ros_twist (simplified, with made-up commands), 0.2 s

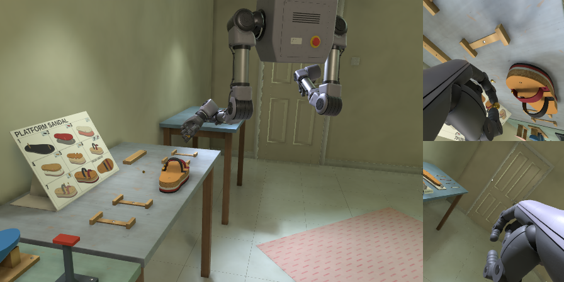R 379 -319 314, 38 -16 -91, 83 -37 41, 5, tips 16 32 108, 22 61 109, 5 44 74, -11 40 66, -27 38 59. L 152 422 153, -84 53 -10, -41 -49 77, 0, tips 15 -34 108, 22 -55 110, 5 -44 67, -12 -42 60, -27 -38 55. Base. Camera -1275 765 526, 92 -30 -26, -30 -95 3

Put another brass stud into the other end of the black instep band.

right_twist: {linear: {x: 0.000, y: 0.000, z: 0.000}, angular: {x: 0.00, y: 0.00, z: 0.00}}
right_gripper: {position: 0.006}
right_thumb: {thumb_x: 0.000, thumb_y: 0.000, thumb_z: 0.000}
right_index: {index_x: 0.000, index_y: 0.000, index_z: 0.000}
right_middle: {middle_x: 0.000, middle_y: 0.000, middle_z: 0.000}
right_ring: {ring_x: 0.000, ring_y: 0.000, ring_z: 0.000}
right_little: {little_x: 0.000, little_y: 0.000, little_z: 0.000}
left_twist: {linear: {x: -0.069, y: 0.026, z: 0.018}, angular: {x: -0.30, y: 0.52, z: -0.42}}
left_gripper: {position: 0.001}
left_thumb: {thumb_x: 0.000, thumb_y: 0.000, thumb_z: 0.000}
left_index: {index_x: 0.000, index_y: 0.000, index_z: 0.000}
left_middle: {middle_x: 0.000, middle_y: 0.000, middle_z: 0.000}
left_ring: {ring_x: 0.000, ring_y: 0.000, ring_z: 0.000}
left_little: {little_x: 0.000, little_y: 0.000, little_z: 0.000}
cmd_vel: {linear: {x: 0.000, y: 0.000}, angular: {z: 0.00}}
